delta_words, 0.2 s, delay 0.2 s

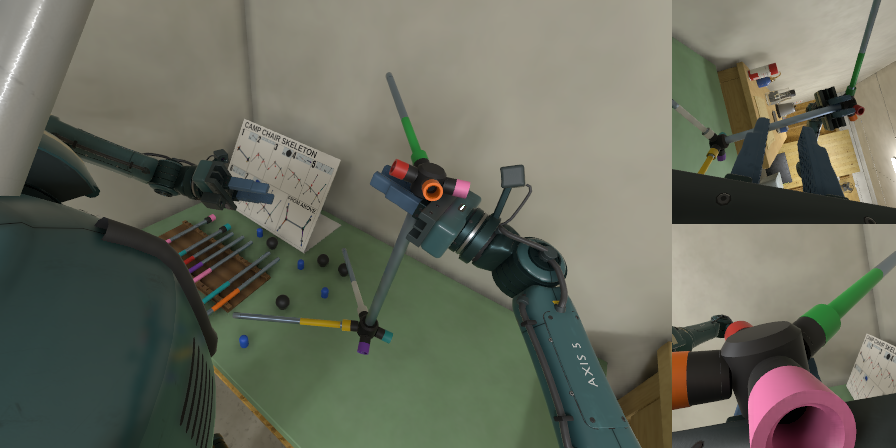R 86 215 386, -79 -20 58, 59 3 81, 18. L -111 343 521, 97 -4 -22, -14 -88 -46, 28. Base. Camera 677, 5 61 79, 100 -8 0

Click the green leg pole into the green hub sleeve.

R right 52 down 11 near 1 tipnear 5 cw 1 tipleft 12 close 18 L left 87 down 88 away 37 tipaway 5 ccw 2 tipleft 32 B500500500
